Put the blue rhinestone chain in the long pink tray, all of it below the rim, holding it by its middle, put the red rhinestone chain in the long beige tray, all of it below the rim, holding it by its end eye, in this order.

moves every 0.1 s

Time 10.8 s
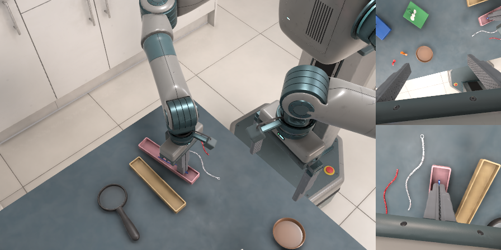C554 R493751395500600500439500421001e477671478 L546687357500600500443500582128e628632341

R500499501
hold
R500499501500500500510
R501499501500500500508
hold
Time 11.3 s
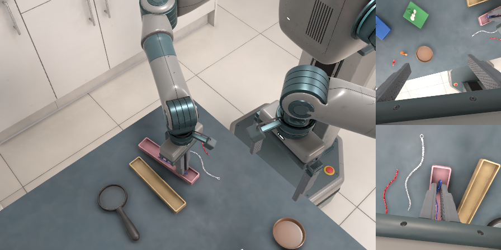C554 R493751395500600500439500421008e477671478 L546687357500600500443500582128e628632341

hold
hold
hold
hold
hold
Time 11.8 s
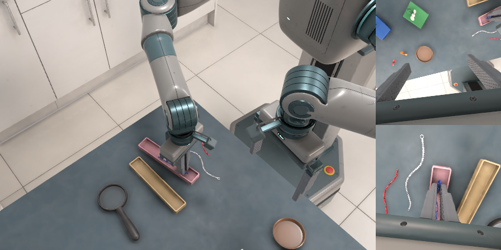C554 R493751395500600500439500421008e477671478 L546687357500600500443500582128e628632341

hold
hold
R500493501
R500486502
R500472505500501500500
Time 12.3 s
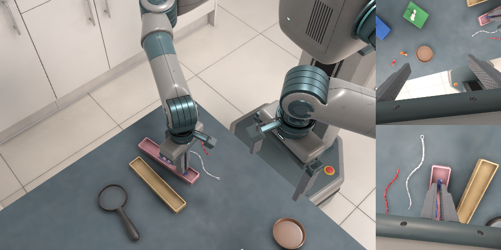C554 R493749395499600500439500421008e477670478 L546687357500600500443500582128e628632341

R500463511500503500500
R498466528500510500500
R496476547500517500500
R495489562500522499500
R495495568500525499500
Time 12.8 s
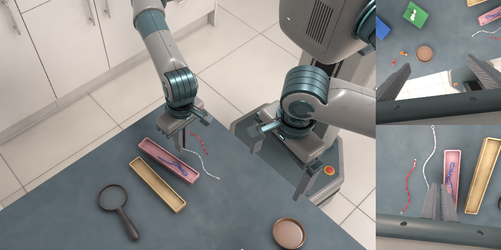C554 R492739407499600500427499431008e469664489 L546687357500600500443500582128e628632341

R496499570500526499500
R496500570500526499500
R496502569501526499500e478499558
R496504567501525499500
R497511560501523499500
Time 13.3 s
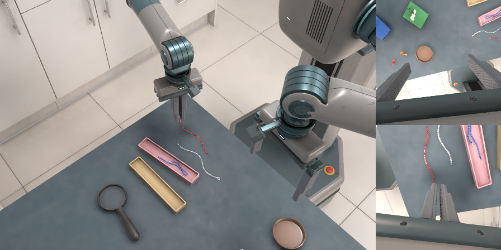C554 R490739434500600499408499461008e459663513 L546687357500600500443500582128e628632341

R498517550501520500510
R499521534501515500500
R499519520501510500500
R500512509
hold
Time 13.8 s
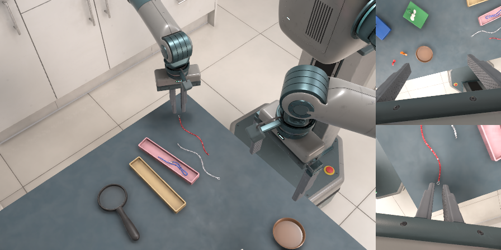C554 R489746448500600500402500481018e457667525 L546687357500600500443500582128e628632341

R501501502500501500500
hold
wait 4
R500505502
R500511502
R500515502
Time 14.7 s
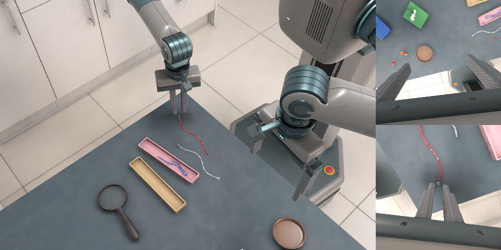C554 R489747448500600500402500482018e457668525 L546687357500600500443500582128e628632341

R500515501
R500513501
R500510501
R500507501
R500504501
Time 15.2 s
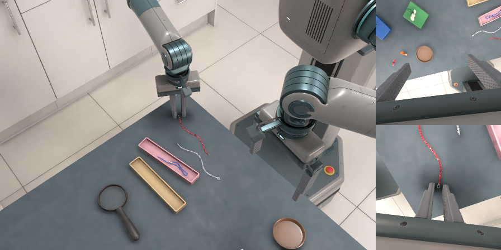C554 R489753448500600500402500482018e457671525 L546687357500600500443500582128e628632341

R500502501
hold
R500502501
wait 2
R500502501500500500482
hold
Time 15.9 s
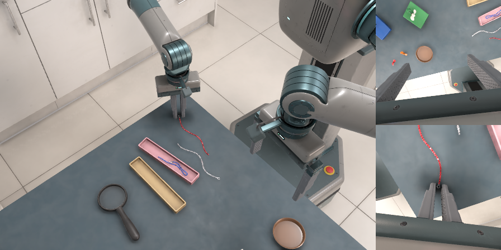C554 R489753448500600500402500482014e457672525 L546687357500600500443500582128e628632341

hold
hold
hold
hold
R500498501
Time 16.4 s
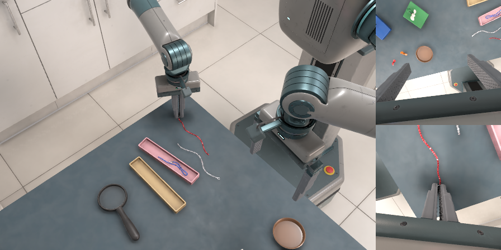C554 R489753448500600500402500481006e457672525 L546687357500600500443500582128e628632341

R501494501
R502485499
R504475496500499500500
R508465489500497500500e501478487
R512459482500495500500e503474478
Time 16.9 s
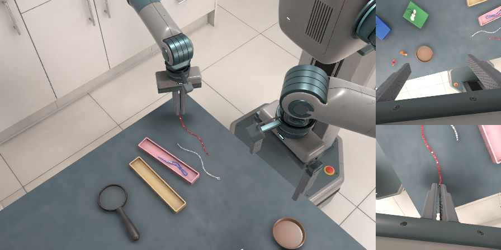C554 R490747447500600500402500481007e457668524 L546687357500600500443500582128e628632341

R517453475500493500500
R520448470500492500500
R522444467500491500500
R522442466500490500500
R522442465500490500500
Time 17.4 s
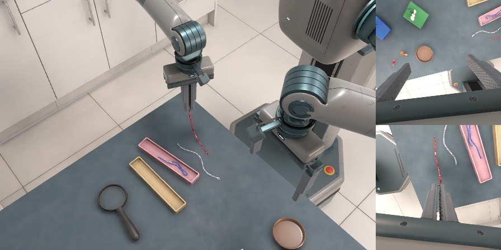C554 R498724433500600500405500468006e460655511 L546687357500600500443500582128e628633341

R521443464500490500500
R517448460500490500500
R510453455499489500500
R500464448499488500500
R490476444499488500500
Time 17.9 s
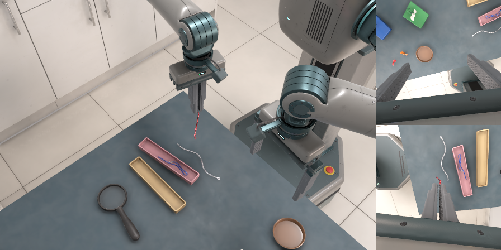C554 R503705415500600500411501454006e468644494 L546687357500600500443500582128e628633341

R481487442499488501500
R475494442499488501500
R472499443499488501500
R471501444499489501500
R472501446498489501500
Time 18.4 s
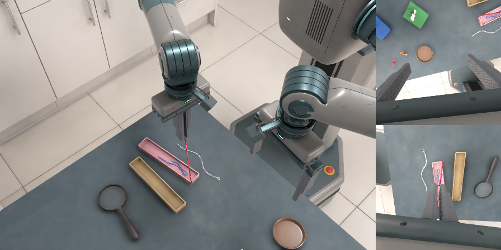C554 R493703391501600501420502440006e480644476 L546687357500600500443500582128e628632341

R474501450498490502500
R478500458498491502500
R482501466499493502500
R487500476
R491500485499497501500
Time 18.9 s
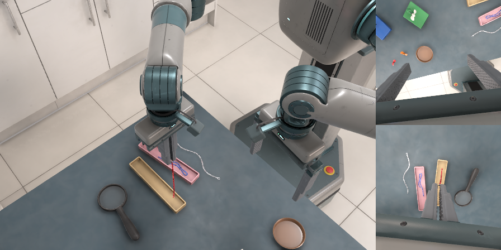C554 R485703375501600500427501432006e496646460 L546687357500600500443500582128e628632341

R494500493
hold
hold
hold
hold
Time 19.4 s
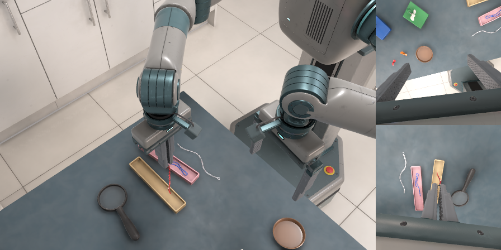C554 R484704373500600500427500431006e499646457 L546687357500600500443500582128e628632341

hold
hold
R502500503
R502500504
hold
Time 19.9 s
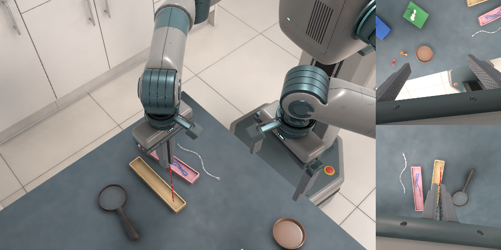C554 R484704373500600500428500431006e499646457 L546687357500600500443500582128e628632341

hold
hold
hold
hold
hold
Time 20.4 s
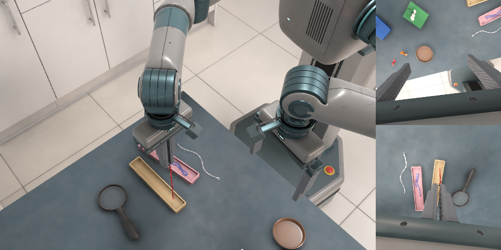C554 R484704373500600500427500431006e499646458 L546687357500600500443500582128e628632341

R501502502
R500507503
R499516504
R497524506
R491531512
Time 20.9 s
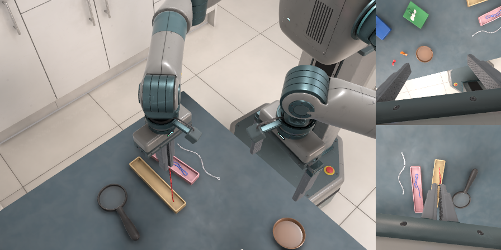C554 R484710374500600500427500431006e497649459 L546687357500600500443500582128e628632341

R485536519
R479539525
R475541529
R474542530
R474542531
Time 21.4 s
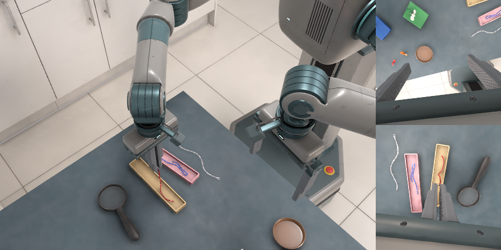C554 R475726384500600499427499431006e485657468 L546687357500600500443500582128e628632341

R475542530
R474541530
R474541530
R475539528501500500500
R479535524
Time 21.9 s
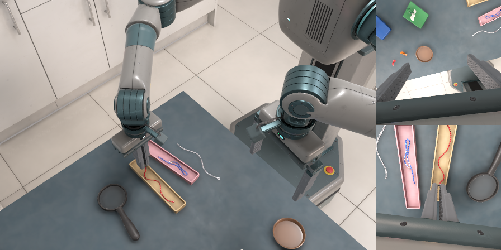C554 R464743395500600500428500431006e476667479 L546687357500600500443500582128e628633341

R485531519
R490523513
R495516508
R497508504
hold
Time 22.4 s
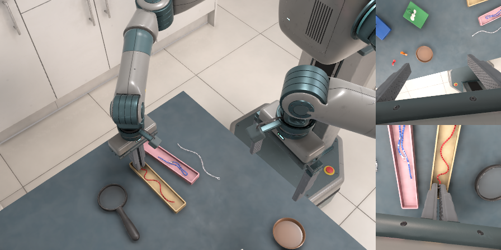C554 R460751399500600501428500431006e474672482 L546687357500600500443500582128e628633341

R500500502
hold
hold
hold
hold
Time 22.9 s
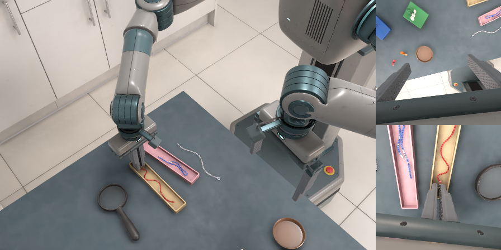C554 R460752399500600501427500431006e474673482 L546687357500600500443500582128e628633341

hold
R500498500
hold
hold
hold
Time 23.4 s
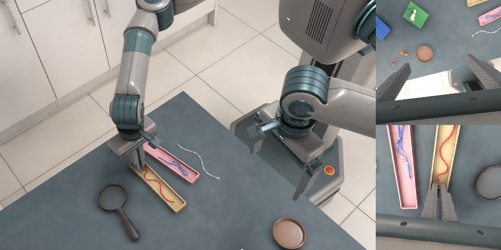C554 R460751399500600501427500431006e474673482 L546687357500600500443500582128e628633341

hold
R500499502499500500510
R500499502499500500505
hold
hold
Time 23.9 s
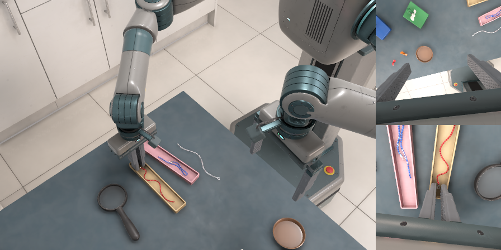C554 R460751399500600500427500431011e474673483 L546687357500600500443500582128e628633341

hold
hold
R501497501
R501493501
R501485501
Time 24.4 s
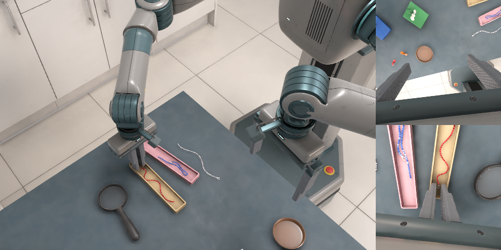C554 R460751399500600500427500431011e474672483 L546687357500600500443500582128e628633341

R501475502
R503464506
R508454512
R514450521500500500540
R520450529500500500540
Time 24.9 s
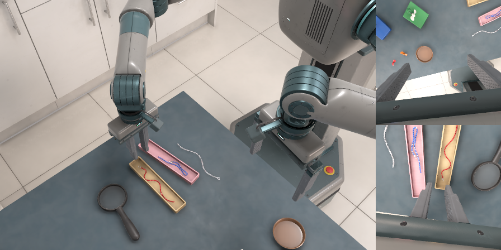C554 R463735402499600499428499431044e471664487 L546687357500600500443500582128e628633341

R522456532501500499540
R521463530501500499524
R517471525501500499511
R512480518
R508488511
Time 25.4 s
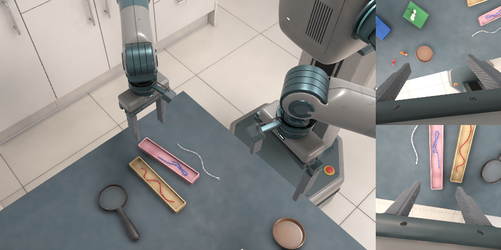C554 R470722412499600500428499431080e465656497 L546687357500600500443500582128e628633341

R504494506
hold
R501498502
hold
hold
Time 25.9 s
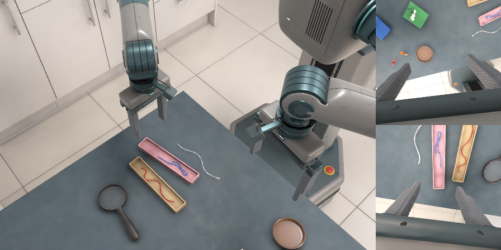C554 R470721413500600500427500431080e465655498 L546687357500600500443500582128e628633341

hold
hold
hold
hold
hold
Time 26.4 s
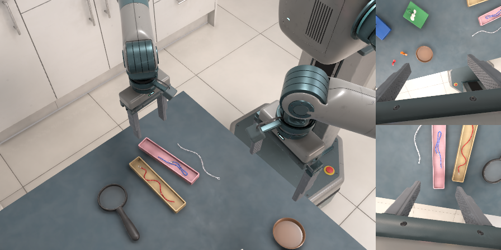C554 R470721413500600500427500431080e465655498 L546687357500600500443500582128e628633341

hold
hold
hold
hold
hold
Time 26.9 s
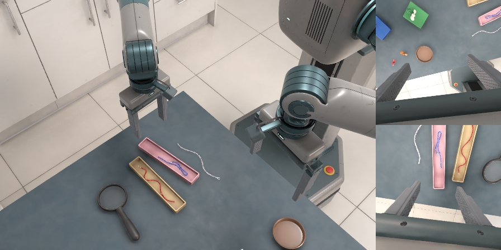C554 R470721413500600500428500431080e465655498 L546687357500600500443500582128e628633341

hold
hold
hold
hold
hold
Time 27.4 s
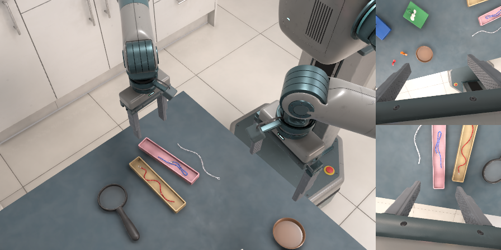C554 R470721413500600500428500431080e465655498 L546687357500600500443500582128e628633341

done
